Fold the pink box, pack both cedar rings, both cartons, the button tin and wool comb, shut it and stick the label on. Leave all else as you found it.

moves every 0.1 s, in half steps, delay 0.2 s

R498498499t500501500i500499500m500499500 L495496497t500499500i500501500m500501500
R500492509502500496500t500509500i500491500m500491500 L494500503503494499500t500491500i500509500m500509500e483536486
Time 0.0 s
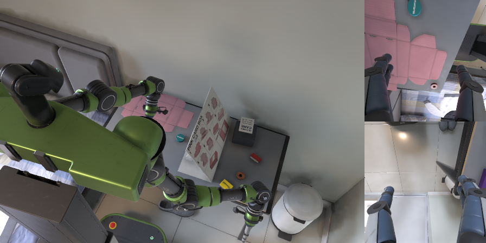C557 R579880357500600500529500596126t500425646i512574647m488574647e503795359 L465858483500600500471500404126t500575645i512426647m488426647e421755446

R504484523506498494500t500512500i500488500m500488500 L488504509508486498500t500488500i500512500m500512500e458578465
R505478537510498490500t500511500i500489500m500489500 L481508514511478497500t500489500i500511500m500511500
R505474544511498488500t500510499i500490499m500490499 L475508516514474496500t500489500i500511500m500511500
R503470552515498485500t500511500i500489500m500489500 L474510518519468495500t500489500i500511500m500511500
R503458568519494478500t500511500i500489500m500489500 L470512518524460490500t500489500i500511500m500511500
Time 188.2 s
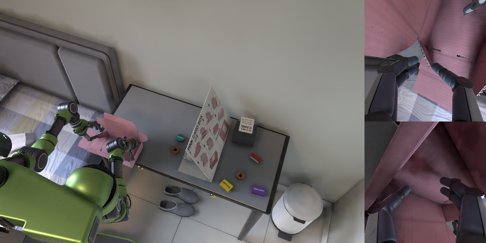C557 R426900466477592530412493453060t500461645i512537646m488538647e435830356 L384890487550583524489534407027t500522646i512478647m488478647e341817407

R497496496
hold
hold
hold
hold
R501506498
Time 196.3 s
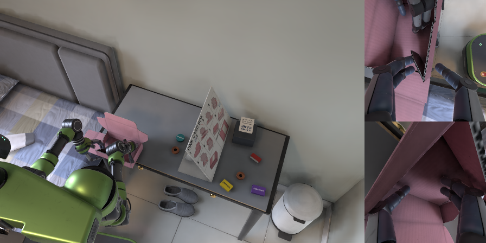C557 R426900463477592531412494452061t500460645i512538647m488538647e436831353 L392896458555583511472531409041t500529645i512471647m488471646e341826388

hold
Lt500496500m500503500
L505500496t500488500m500511500
Rt500503500 L510500494m500511500
L514502492t500501500i500502499m500501500
L515502490t500499498i500507498m500500499
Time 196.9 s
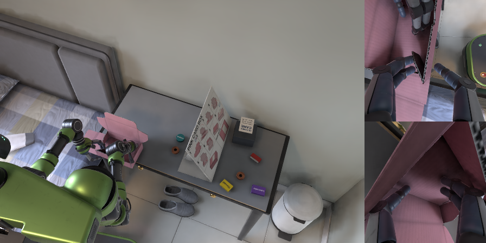C557 R426900463477592532412495453061t500461646i512538647m488538647e436831353 L392896458556582511472531409035t500525645i512471647m488475646e341826388

L510502490t500490494i500514496m500506497
L508500490t500478490i500520494m500515494
Lt500481491i500518495m500515495
Rt500504500 L501500498t500486494i500514496m500512496
Ri500491500 Lt500487495i500511497m500508498
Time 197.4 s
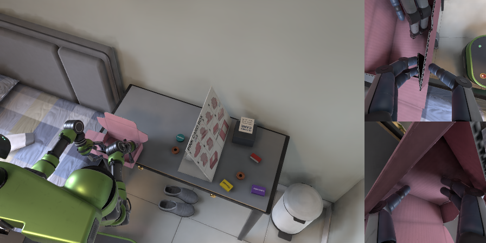C557 R426900463477592531412494453061t500461645i512539647m488538647e436831353 L394896456556583511472531409012t500512641i512482644m488485644e341827386

hold
Lt500486495i500512497m500508498
Lt500488496i500511497
Lt500490496i500510497m500507498
L502500501t500493497i500508497m500505498
Lt500494498i500506498m500503499
hold
Lt500492498i500507498m500505498
hold
Lt500495499i500505499m500503499
Rt500505501 Lt500500499i500501500m500501500
Lt500502500i500499500m500499500
Lt500503500i500498500m500497500
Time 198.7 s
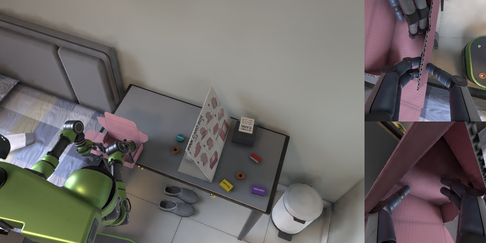C557 R426900463477592531412494453060t500461646i512538647m488538647e436830353 L394896456556582511472531409005t500510642i512486645m488490644e341827386

Rt500505500 L501502498t500503500i500496500m500496500
R500524491 Lt500508501i500493500m500492501
Lt500521502i500482500m500483502
Lt500523502i500475500m500479502
Li500475500m500482502
Lt500509501i500486500
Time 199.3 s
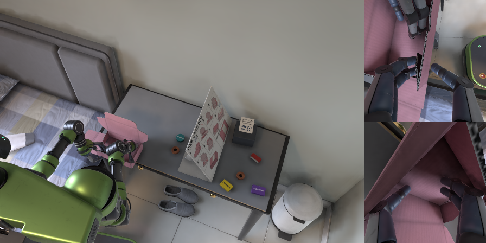C557 R426900463477592531412495453060t500461646i512538647m488538647e436831353 L394896456556582511472531409024t500520644i512477646m488481645e341827386

Li500499500m500495500
Li500506501
L499490502
Ri500490499 L497468505i500506500m500499500
L493440508505500498500i500505500
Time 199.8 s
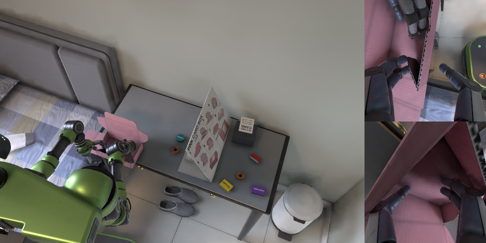C557 R426900463477592531412494453060t500461646i512538647m488538647e436830353 L394896456556582511472531409060t500538645i512457646m488464647e341827386

L485408506518496496500i500503500
Rt500504500 L475404495533494498500
L467434477542496503500
Ri500492500 L455476470549496511500
Rt500504500 L439512478555492521500
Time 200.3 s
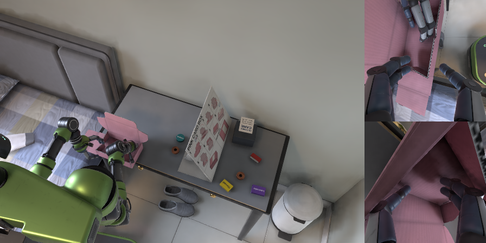C557 R426900463478592532412495453059t500461645i512537646m488538647e436831353 L392882457556580521474541413058t500538645i512463647m488463647e339829381

Rt500504500 L420528497560488528500
R500522491i500493500 L402532512560486536500
L391530524560488540500
L385524530559492546500
Ri500494501 L384518532557496550500
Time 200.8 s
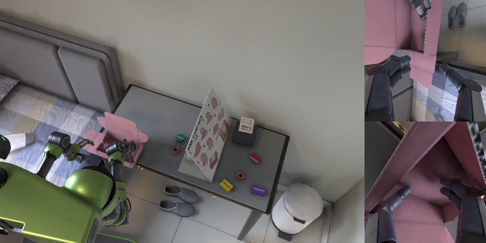C557 R426900463477592532412495453059t500461645i512537646m488538647e436830353 L377884456541574553469566431058t500538645i512463647m488463647e332833359

R500524491 L389512532555500553500
L396506532552506554500
L405500527549512557500
Ri500495501 L418496525546518557500
L431496521542522560500
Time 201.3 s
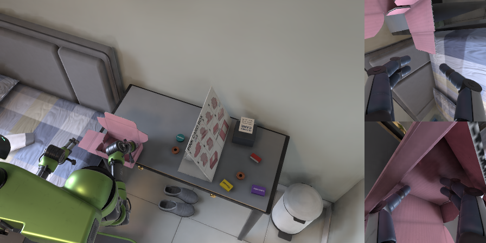C557 R426900463477592531412494453059t500461645i512537646m488538647e436830354 L354887463518558579446573459058t500538645i512463647m488463647e327832345

L445500517538528560500
L461504513533532560500
Ri500496501 L476512507530538558500
L491522500524542556500
L504536493517546555500
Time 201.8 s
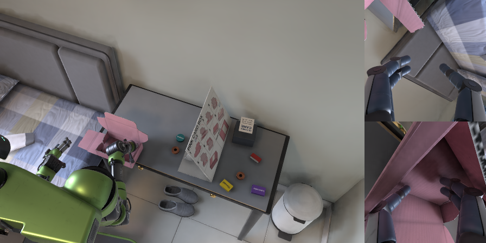C557 R426900463477592531412494453059t500461645i512537647m488538647e436830354 L341886467514541590415552489058t500538645i512463647m488463647e326831339

L517550486511550554500
Ri500497501 L526570482504552550500
Rt500503501 L532594483497550546500
L533604493493542537500
L531598515494528524500
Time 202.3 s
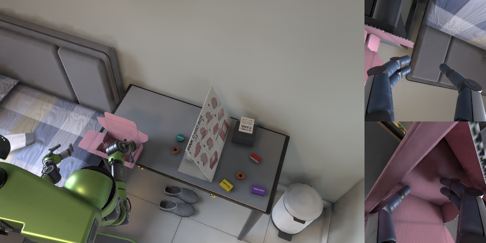C557 R426900463477592531412494453059t500461645i512537647m488538647e436830354 L343895465529540587404517524058t500538645i512463647m488463647e326831337

Ri500498500 L526576528
L517546528
hold
hold
Ri500498501
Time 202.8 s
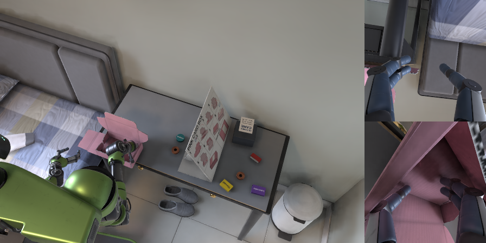C557 R426900463478592532412495453059t500462646i512537646m488538647e436830353 L348911467536547581408505538058t500538645i512463647m488463647e329832348

Rt500502500
hold
hold
Ri500499501 L501500503
L501502503
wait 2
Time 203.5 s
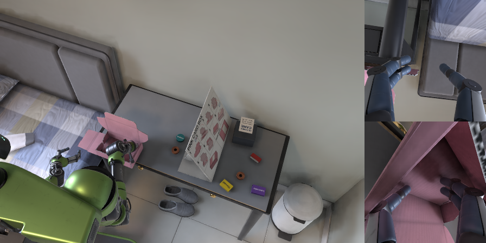C557 R426900463477592532412495453059t500461645i512537646m488538647e436830354 L349911468536547581408505538058t500538645i512463647m488463647e329832349

hold
Rt500501500 L506500517
Ri500500502 L512498532
L516488536
Rt500502501 L513476530
L510456519496500498500
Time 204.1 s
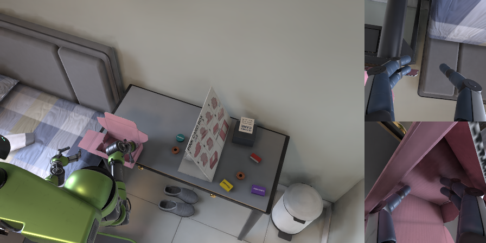C557 R426900463477592532412494453059t500461645i512537646m488538647e436830354 L349911469536547581408505538058t500538645i512463647m488463647e330833351

Ri500501501 L506446510491502495500
Rt500501501 L506450506483506486500
L508460507473508478500
L512470507467512473500
L514474508465514469500
